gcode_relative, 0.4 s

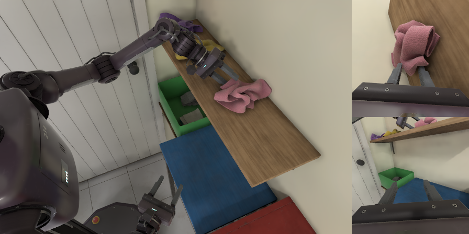R 394 -79 1048, 74 66 -9, 67 -74 0, 64. L 714 120 1235, 60 -60 -53, -37 38 -85, 40. Base. Camera 335 -364 1800, 20 58 -79, 93 -38 -5

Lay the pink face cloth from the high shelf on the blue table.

T2 G91 G1 X-3.3 Y-10.9 Z0.2
